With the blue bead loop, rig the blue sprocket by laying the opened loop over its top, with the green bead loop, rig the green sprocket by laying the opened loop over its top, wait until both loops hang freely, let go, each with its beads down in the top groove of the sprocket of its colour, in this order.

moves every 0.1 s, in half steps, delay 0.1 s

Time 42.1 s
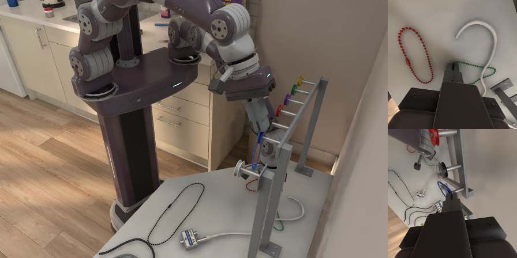C537 R538599381536591478577458452004e462534434 L558691407506600494509493401004e528591459

hold
hold
hold
hold
hold
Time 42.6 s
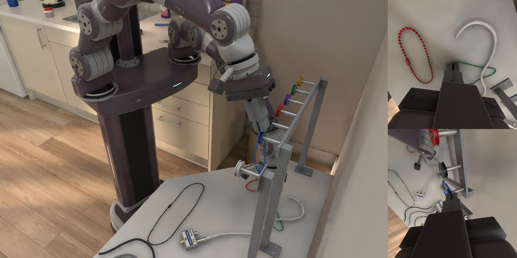C537 R538599381536591478577458452004e462534434 L558691407506600494509493401004e528591459

hold
hold
hold
hold
hold
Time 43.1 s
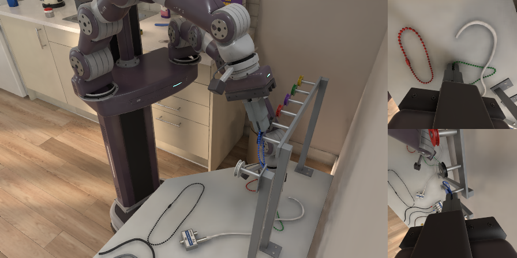C537 R538599381536591478577458452004e462534434 L558691407506600494509493401004e528591459

hold
hold
hold
hold
hold
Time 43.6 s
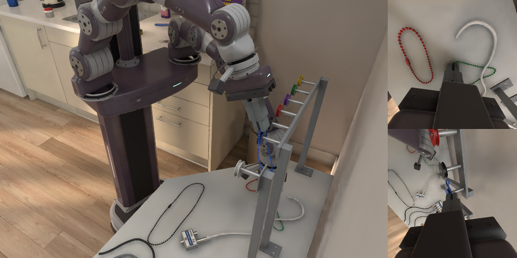C537 R538599381536591478577458452004e462534434 L558691407506600494509493401004e528591459

hold
hold
hold
hold
hold
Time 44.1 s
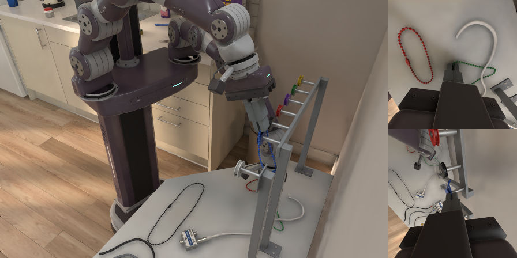C537 R538599381536591478577458452004e462534434 L558691407506600494509493401004e528591459

hold
hold
hold
hold
hold
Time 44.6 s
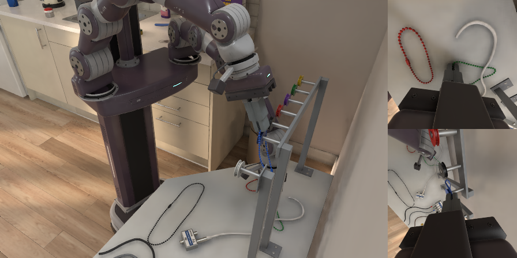C537 R538599381536591478577458452004e462534434 L558691407506600494509493401004e528591459

hold
hold
hold
hold
hold
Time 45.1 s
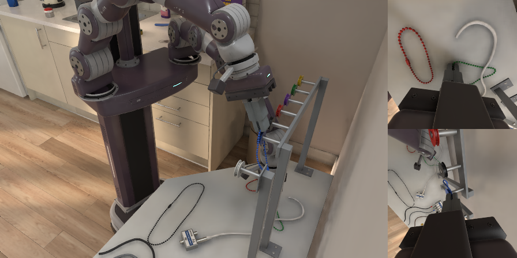C537 R538599381536591478577458452004e462534434 L558691407506600494509493401004e528591459

hold
hold
hold
hold
hold
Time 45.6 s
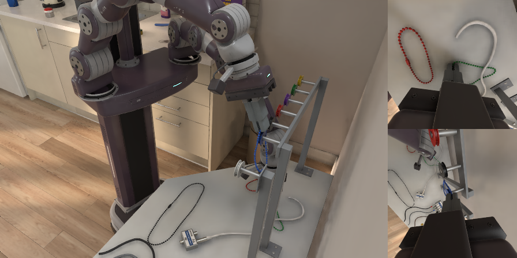C537 R538599381536591478577458452004e462534434 L558691407506600494509493401004e528591459

hold
hold
hold
hold
hold
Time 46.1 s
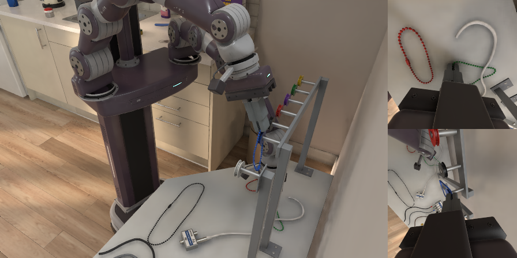C537 R538599381536591478577458452004e462534434 L558691407506600494509493401004e528591459

hold
hold
hold
hold
hold
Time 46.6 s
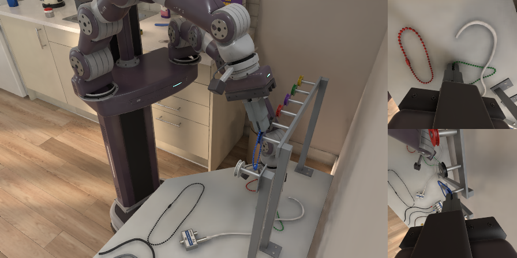C537 R538599381536591478577458452004e462534434 L558691407506600494509493401004e528591459

hold
hold
hold
hold
hold
